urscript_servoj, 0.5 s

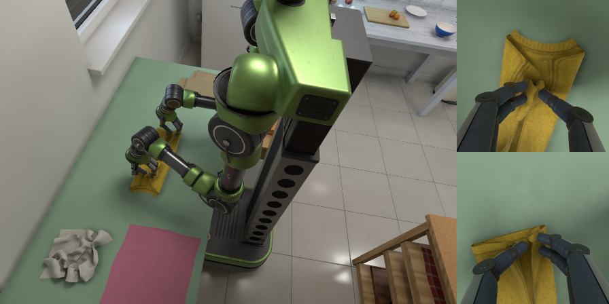R joints -14 -13 117 -9 -78 -161, 386 -153 174, -22 2 -98, -97 10 22, 16, tips 0 -17 145, 12 15 147, -12 16 147. L joints -23 -5 110 -13 -80 -152, 427 88 179, -20 -2 -98, 98 10 -20, 16, tips 0 17 145, 12 -16 146, -12 -16 146. Torso joints 633. Base. Camera 92 625 1190, 2 -58 -82, -98 -16 9
servoj([-0.2399, -0.2296, 2.0377, -0.1586, -1.3543, -2.8028]) # right
rq_move(223) # right
set_thumb([0.000, -0.017, 0.145]) # right
set_index([0.012, 0.015, 0.147]) # right
set_middle([-0.012, 0.016, 0.147]) # right
servoj([-0.4001, -0.0810, 1.9125, -0.2356, -1.3883, -2.6526]) # left
rq_move(222) # left
set_thumb([0.000, 0.017, 0.145]) # left
set_index([0.012, -0.016, 0.146]) # left
set_middle([-0.012, -0.016, 0.146]) # left
set_torso([0.633])
set_base([0.000, 0.000, 0.0000])

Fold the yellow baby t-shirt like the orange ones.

servoj([-0.3029, -0.3286, 2.0842, -0.3096, -1.1044, -2.6759]) # right
rq_move(204) # right
set_thumb([0.000, -0.022, 0.145]) # right
set_index([0.012, 0.021, 0.147]) # right
set_middle([-0.012, 0.021, 0.146]) # right
servoj([-0.4381, -0.1342, 1.9230, -0.3830, -1.1742, -2.5504]) # left
rq_move(191) # left
set_thumb([0.000, 0.025, 0.146]) # left
set_index([0.012, -0.024, 0.147]) # left
set_middle([-0.012, -0.024, 0.147]) # left
